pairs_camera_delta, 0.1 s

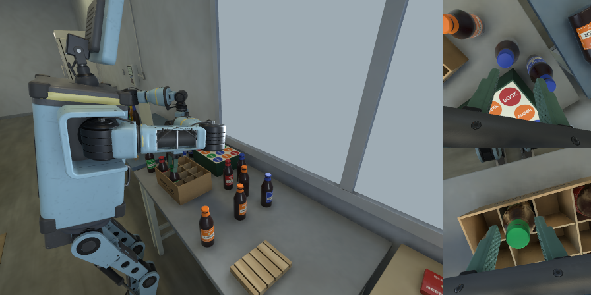R -246 100 1040, -11 94 32, -61 -32 73, 47. L -256 -123 1350, -6 89 44, 21 -42 88, 47. Base. Camera 1444, -3 -91 -42

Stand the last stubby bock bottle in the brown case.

R: position x=+0 y=-10 z=-5 | L: position x=+0 y=+0 z=+0 | base forward=+0 left=+0 turn_left=+0.0
